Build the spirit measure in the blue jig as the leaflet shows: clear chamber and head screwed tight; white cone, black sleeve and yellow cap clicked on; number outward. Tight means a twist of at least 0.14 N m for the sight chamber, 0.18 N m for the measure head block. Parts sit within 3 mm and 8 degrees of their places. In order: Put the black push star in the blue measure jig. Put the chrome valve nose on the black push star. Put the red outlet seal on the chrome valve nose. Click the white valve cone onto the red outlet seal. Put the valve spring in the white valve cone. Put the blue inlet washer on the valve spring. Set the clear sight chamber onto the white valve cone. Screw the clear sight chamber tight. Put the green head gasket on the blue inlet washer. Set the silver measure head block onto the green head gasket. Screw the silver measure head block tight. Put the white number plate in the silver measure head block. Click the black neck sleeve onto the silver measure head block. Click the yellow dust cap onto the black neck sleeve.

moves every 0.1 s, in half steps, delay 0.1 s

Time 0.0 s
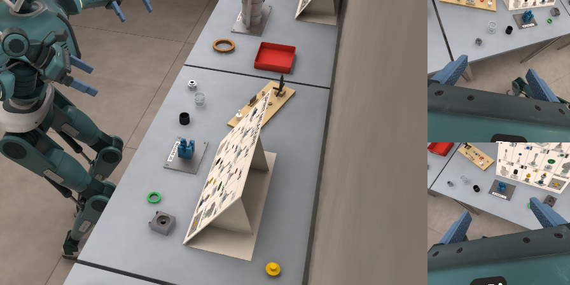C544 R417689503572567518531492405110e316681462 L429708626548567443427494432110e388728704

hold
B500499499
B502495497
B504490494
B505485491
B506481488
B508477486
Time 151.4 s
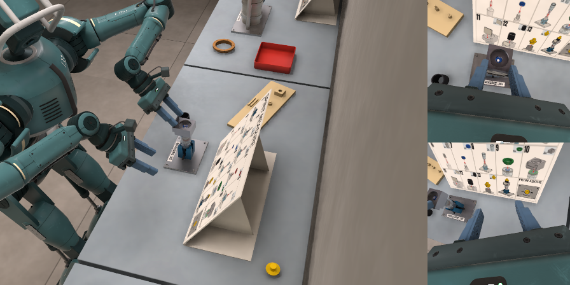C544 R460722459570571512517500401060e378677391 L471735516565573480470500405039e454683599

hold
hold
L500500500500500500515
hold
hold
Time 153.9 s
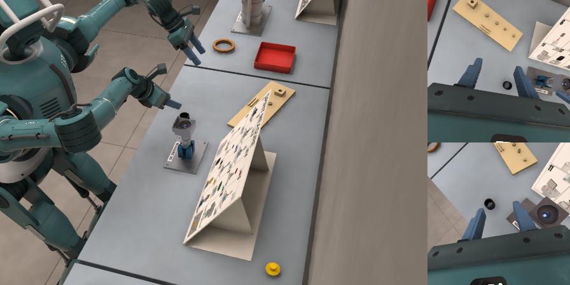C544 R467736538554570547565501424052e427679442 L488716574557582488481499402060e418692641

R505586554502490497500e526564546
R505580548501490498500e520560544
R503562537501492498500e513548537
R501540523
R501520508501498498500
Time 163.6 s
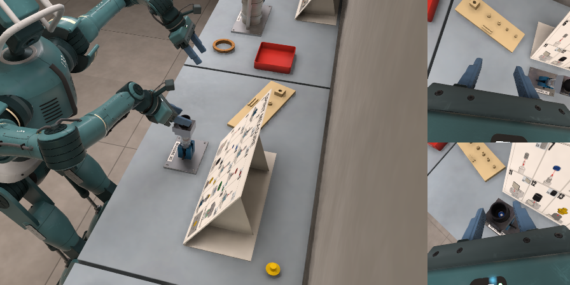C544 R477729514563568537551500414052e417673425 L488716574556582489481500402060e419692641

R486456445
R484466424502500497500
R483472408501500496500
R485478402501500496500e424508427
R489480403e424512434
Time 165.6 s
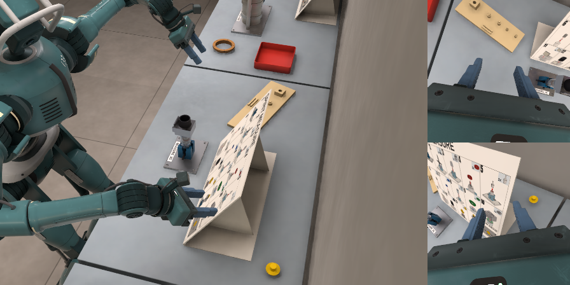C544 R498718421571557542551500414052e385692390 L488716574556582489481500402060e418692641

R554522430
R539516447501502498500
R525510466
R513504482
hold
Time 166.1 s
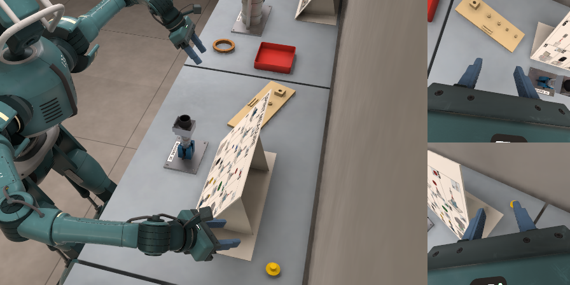C544 R511722405572555543551500414052e398698397 L488716574556582489481500402060e419692641

hold
hold
hold
hold
B504501500
B516505500
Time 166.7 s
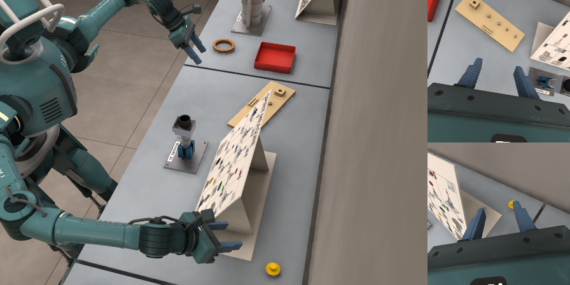C544 R511722404572555543551500414052e398698397 L488716574556582489481500402060e419692641

B531509500
B542511500
B544511499
B537509499
B522506500
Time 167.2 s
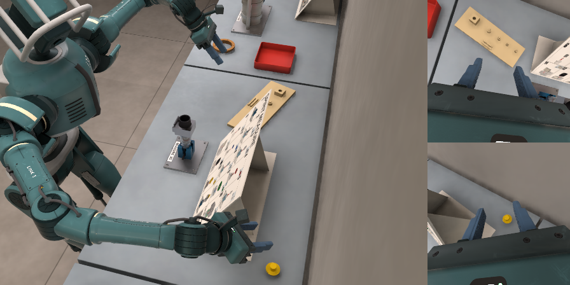C544 R531723404572555543551500414052e415698397 L508717574556582489481500402060e436692641

hold
hold
hold
hold
hold
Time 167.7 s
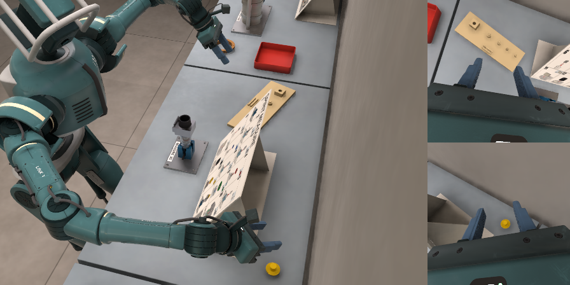C544 R534722404572555543551500414052e421698397 L511716574556582489481500402060e441692641

hold
hold
hold
R500514500
R500530500
R500554500
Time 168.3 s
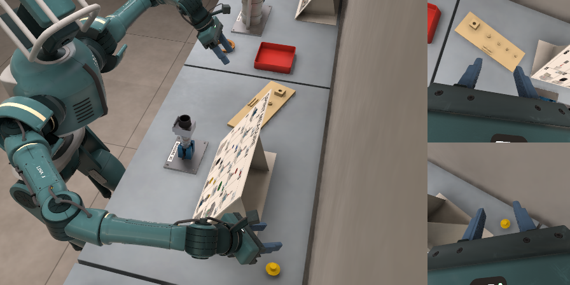C544 R534724404572555543551500414052e421698397 L511716574556582489481500402060e441692641

R500574500
R500586500
R500590500
R500590500
R500582500
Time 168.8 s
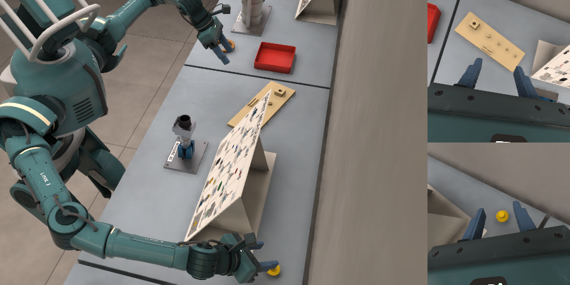C544 R534746404572554543551500414052e421708398 L511716574556582489481500402060e441692641

R500560500
R498538499
R500518500
hold
hold
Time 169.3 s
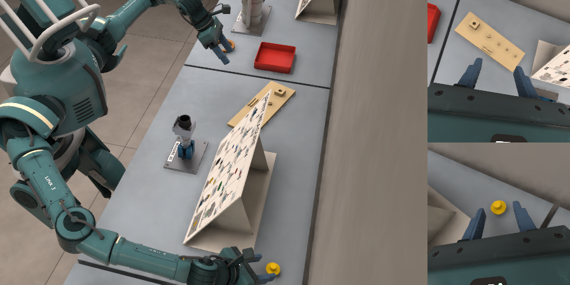C544 R534757404572554543551500414052e423715400 L511716574556582489481500402060e441692641

hold
R503500502499504502482
R508502506498508506500
R515504511496514509500
R520506517495520511500
R521514518496524512500
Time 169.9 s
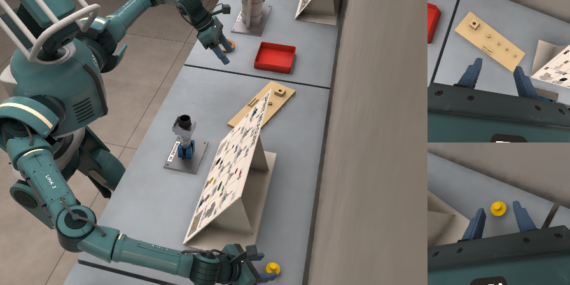C544 R536758406572558538546501411052e424713400 L511716574556582489481500402060e441692641

R523520517496524509500
R518526513495518506500
R513526509496514505500
R506520505
R502512501
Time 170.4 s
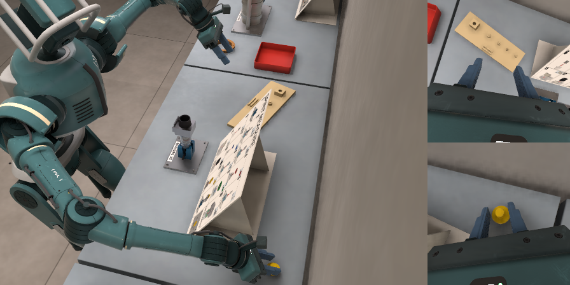C544 R541764410573565521527500404034e429709404 L511716574556582489481500402060e441692641

R500508500
hold
hold
R500500500500500500477
hold
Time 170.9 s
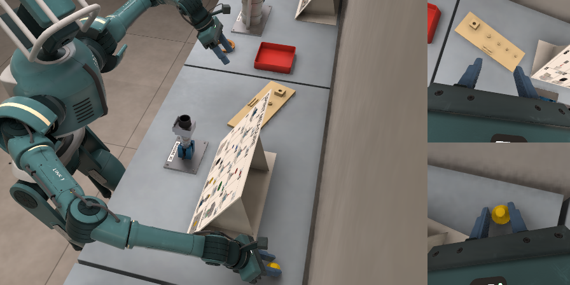C544 R541766410573565521527500404034e429710404 L511716574556582489481500402060e441692641

hold
hold
hold
hold
R500502500499500502492
hold
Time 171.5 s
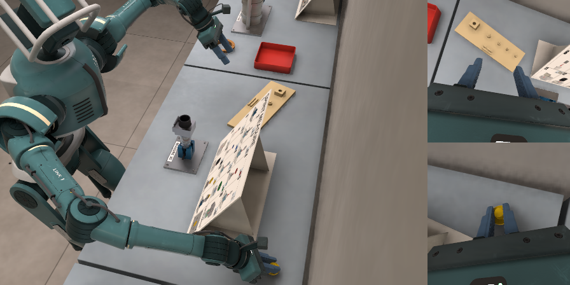C544 R541765410573565520527500404017e429710404 L511716574556582489481500402060e441692641

hold
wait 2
R496492499
R489482495e491478488
R472464487500498500500
R453454480502494501500
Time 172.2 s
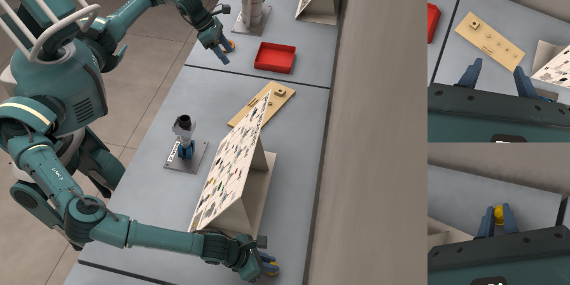C544 R540764409572566520527499404017e428708403 L511716574556582489481500402060e441692641

R434452479502492501500
R420454484499490502500
R411456497499490502500
R405458507500490503500
R405458512500490503500
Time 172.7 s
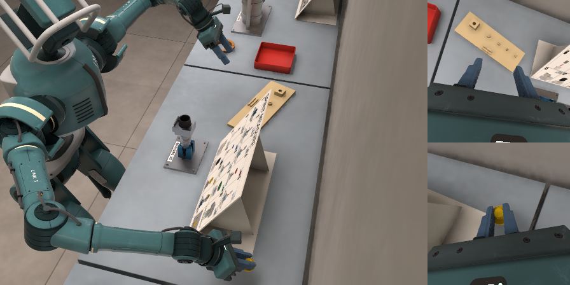C544 R519751406570567525534499406017e404697389 L511716574556582489481500402060e441692641

R405456512502490501500
R405458512502490501500
R408460517499490502500
R420462531499490502500
R437466548502490501500
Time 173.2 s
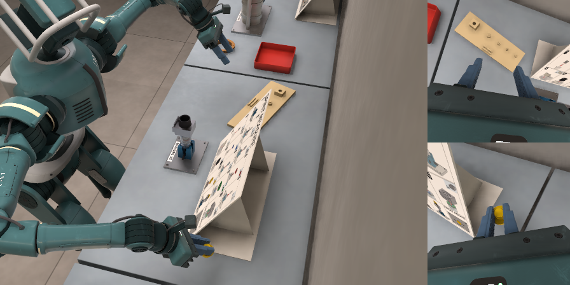C544 R493740410567567531542499409017e380697384 L511716574556582489481500402060e441692641

R457474572502490501500
R474480593500490500500e494490501
R483482601500488500500e516482502
R485482605500488500500
R483484604502490501500
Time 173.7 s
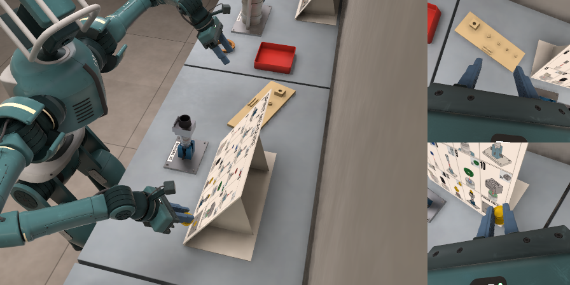C544 R483733432563568537551500414017e379694384 L511716574556582489481500402060e441692641

R483482604502490501500
R485482605501488498500
R485484605501488498500
R483484604503488500500
R483482604501490498500e563464519
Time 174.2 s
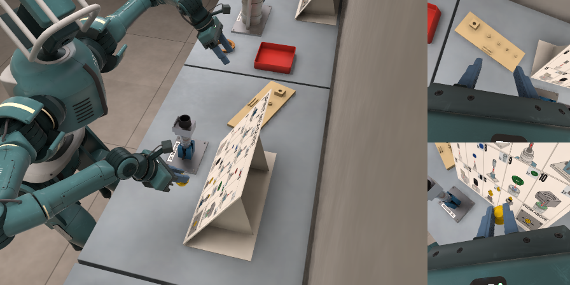C544 R479729458560567543558500419017e389690386 L511716574556582489481500402060e441692641

R483482604501490498500e568458525
R483482604503488500500
R483484604503488500500
R483484604501490498500
R483482601501490498500e575464553
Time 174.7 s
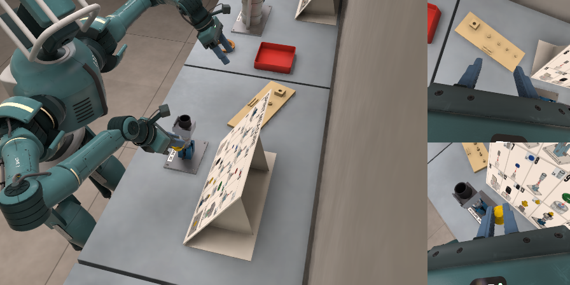C544 R474725486556567549566500425017e408681393 L511716574556582489481500402060e441692641

R484484593501490498500e567466554
R488488571e551478542
R492492544503496500500e530488530
R496496519e512496511
hold
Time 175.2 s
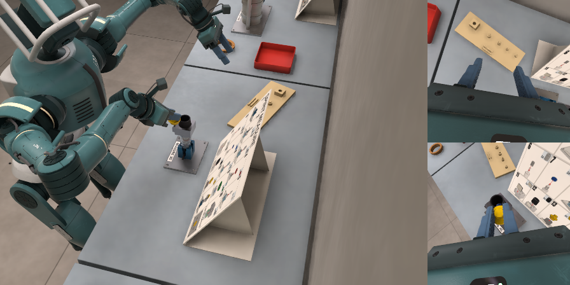C544 R471721507553566554571500430017e424674406 L511716574556582489481500402060e441692641

R500500500
hold
hold
R505500504
R510500510
R517502517
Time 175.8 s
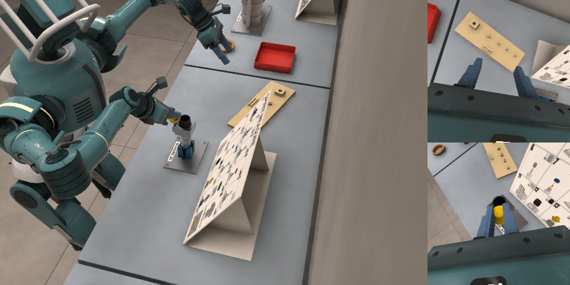C544 R471721508553565554571500430017e425674406 L511716574556582489481500402060e441692641

R522502524
R524504525
R521506523
R514512515
R508518509
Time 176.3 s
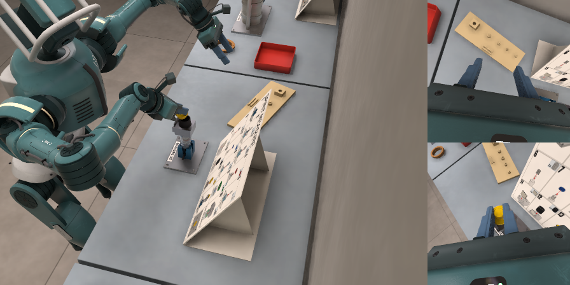C544 R477722514553566554571500430017e431674412 L511716574556582489481500402060e441692641

R502522504
R500522500e504508501
R500518500
R500512500
hold
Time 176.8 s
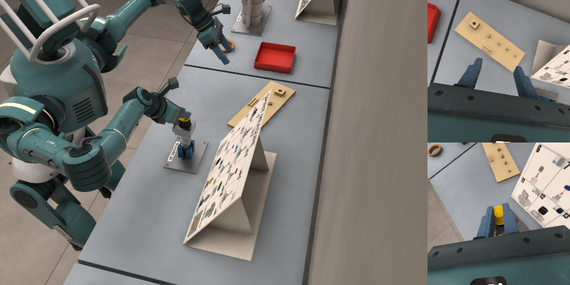C544 R478727515553565554571500430017e433677413 L511716574556582489481500402060e441692641

hold
hold
R500506500
R500514500
R498518499499500502500
R498520499
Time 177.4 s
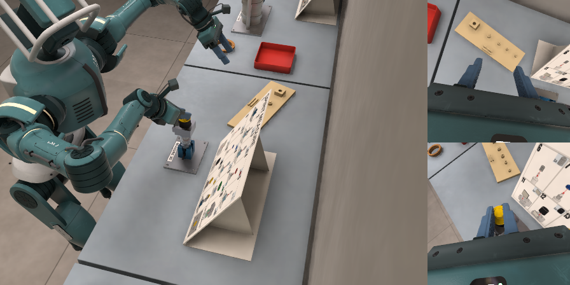C544 R478728515554565554571500430017e434678413 L511716574557582489481500402060e441692641

R498520499
hold
R498514499
R498506499
R498502499
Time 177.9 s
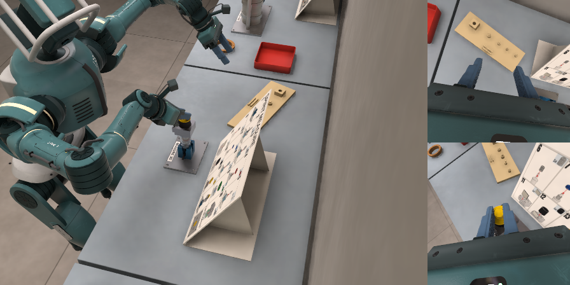C544 R478728515554564554571499430017e434679413 L511716574556582489481500402060e441692641

R498496499
R497492500
R499488502
hold
hold
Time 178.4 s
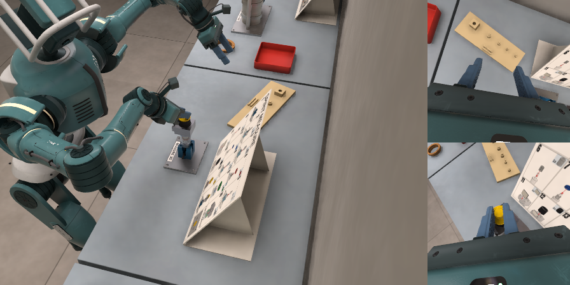C544 R478727515553566554571500430017e434677413 L511716574556582489481500402060e441692641

hold
R500502500
R498506499
R498508499
R500508500500500500518
hold
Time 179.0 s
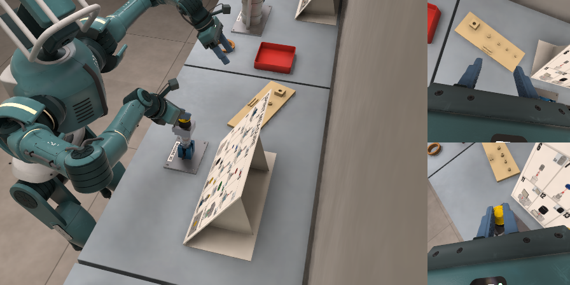C544 R478728515553566554571500430017e434678413 L511716574556582489481500402060e441692641

hold
hold
R498500499
R497494498
R496482495e490482497
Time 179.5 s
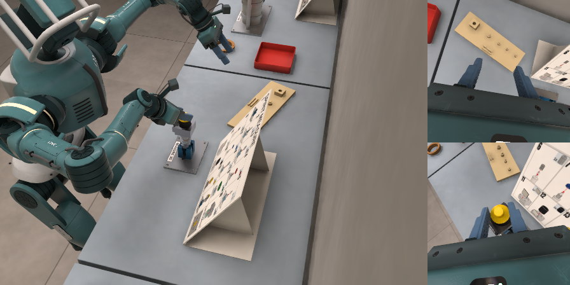C544 R477728515553566554571500430035e434678413 L511716574556582489481500402060e441692641

R490468483500504500500e477472488
R485462467499508502500e465470480
R481464449496516505500e455474470
R477470436498520506540e447480464
R473474428496524505540e441484459
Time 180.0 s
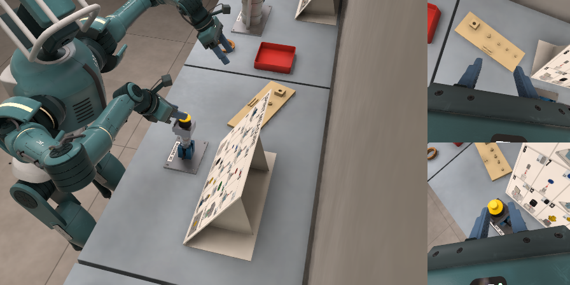C544 R473719504556568547564501423037e423671406 L511716574556582489481500402060e441692641

R473476425496526505540e438488462
R474478427496526505540e437492464
R475480432498524503540e439496468
R481484449499518502540
R489490467499512502537
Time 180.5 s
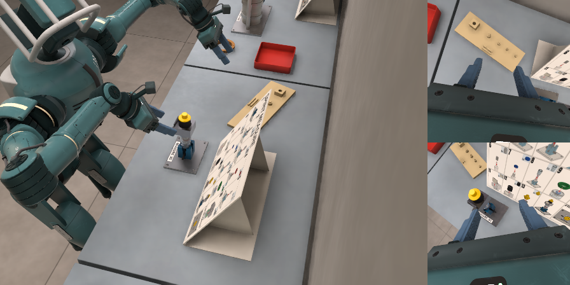C544 R466714487563570533546501411078e410669398 L511716574556582489481500402060e441692641

R496496485
hold
hold
hold
hold
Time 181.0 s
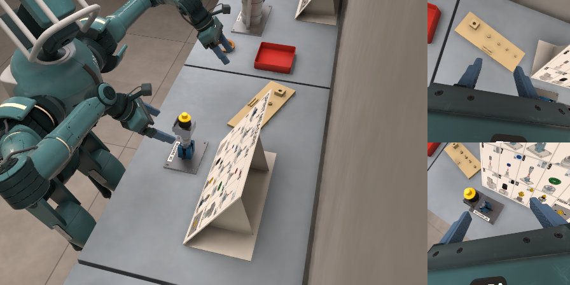C544 R466713484564571531543500410110e406670396 L511716574556582489481500402060e441692641

hold
hold
hold
hold
hold
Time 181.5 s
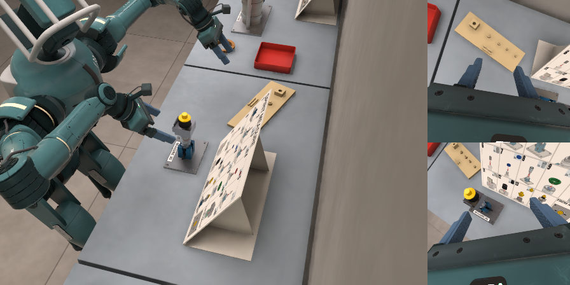C544 R466713484564571531543500410110e406670396 L511716574556582489481500402060e442692641

hold
hold
hold
hold
hold
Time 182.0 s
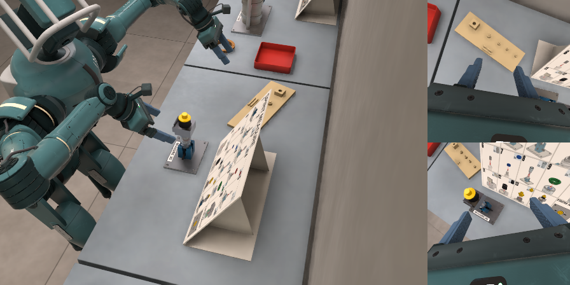C544 R466713484564571531543500410110e406670396 L511716574556582489481500402060e442692641

done
